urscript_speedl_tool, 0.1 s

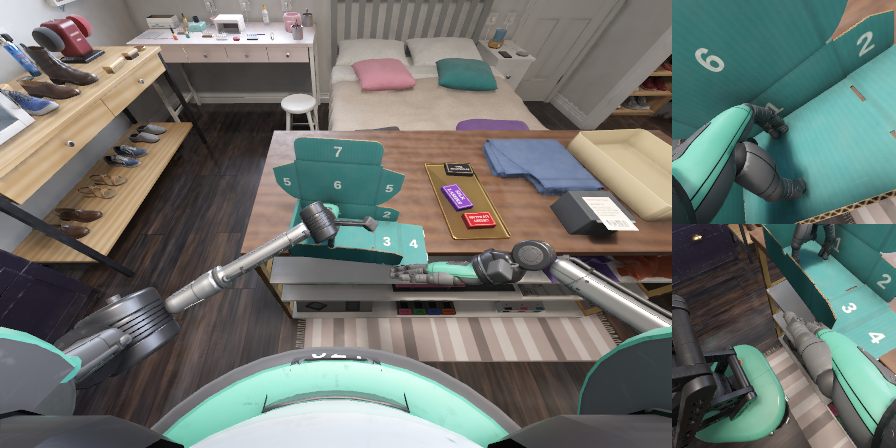R 198 507 141, -29 79 -54, -63 27 73, 28, tips 55 104 74, 26 140 101, 4 153 102, -18 145 97, -40 123 85. L -13 536 354, 0 100 0, -4 0 -100, 65, tips 17 -8 124, 23 -89 125, 6 -87 125, -10 -40 65, -21 -39 59. Base. Head 0 52. Camera 1374, 0 81 58, 100 0 0

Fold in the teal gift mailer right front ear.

speedl(in_tool([-0.107, 0.099, -0.108, 0.19, -0.01, -0.16]), a=5) # right
rq_move(182) # right
set_thumb([0.000, 0.000, 0.000]) # right
set_index([0.000, 0.000, 0.000]) # right
set_middle([0.000, 0.000, 0.000]) # right
set_ring([0.000, 0.000, 0.000]) # right
set_little([0.000, 0.000, 0.000]) # right
speedl(in_tool([0.000, 0.000, 0.000, 0.00, 0.00, 0.00]), a=5) # left
rq_move(72) # left
set_thumb([0.000, 0.000, 0.000]) # left
set_index([0.000, 0.000, 0.000]) # left
set_middle([0.000, 0.000, 0.000]) # left
set_ring([0.000, 0.000, 0.000]) # left
set_little([0.000, 0.000, 0.000]) # left
set_base([0.000, 0.000, 0.00])
set_head([0.00, 0.00])
